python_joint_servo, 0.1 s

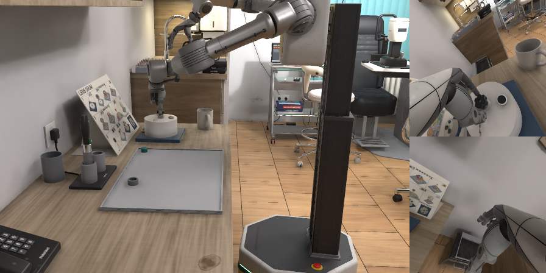R joints 71 77 -60 106 -113 69 -125, 633 -296 380, 0 0 -100, 100 -8 0, 104, tips 9 -10 133, 25 112 135, 7 113 135, -11 113 131. L joints 59 39 -75 92 71 -40 -4, 655 35 126, 0 -2 -100, -37 93 -2, 24, tips 14 -23 134, 17 -79 136, 7 -47 80, -11 -43 71. Torso joints 809. Base. Camera 117 1794 574, 18 -94 -30, -98 -19 1
right.servo_j([1.232, 1.340, -1.056, 1.847, -1.976, 1.206, -2.190])
right.gripper.move(0.104)
right.move_thumb(0.009, -0.010, 0.133)
right.move_index(0.025, 0.112, 0.135)
right.move_middle(0.007, 0.113, 0.135)
right.move_ring(-0.011, 0.113, 0.131)
left.servo_j([1.024, 0.675, -1.301, 1.613, 1.243, -0.698, -0.074])
left.gripper.move(0.024)
left.move_thumb(0.014, -0.023, 0.134)
left.move_index(0.017, -0.079, 0.136)
left.move_middle(0.007, -0.047, 0.080)
left.move_ring(-0.011, -0.043, 0.071)
torso.move(0.809)
base.move(0.000, 0.000, 0.000)

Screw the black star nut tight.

right.servo_j([1.234, 1.340, -1.056, 1.846, -1.975, 1.208, -2.191])
left.servo_j([0.858, 0.629, -1.187, 1.712, 0.676, -0.868, 0.579])
left.move_index(0.016, -0.079, 0.135)
left.move_middle(0.006, -0.047, 0.080)
left.move_ring(-0.011, -0.044, 0.071)
torso.move(0.808)
